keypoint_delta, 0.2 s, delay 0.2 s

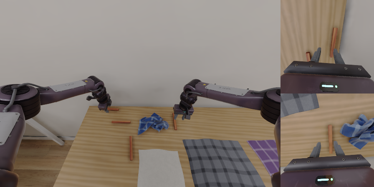R 271 640 395, 0 100 0, -100 0 8, 44. L -243 643 478, 0 99 16, 8 -16 98, 42. Base. Head 0 45. Camera 1533, 0 71 70, 100 0 0

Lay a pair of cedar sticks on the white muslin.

R489509523496500502505500502 L497508526502496506501499515 B500500500 E500500
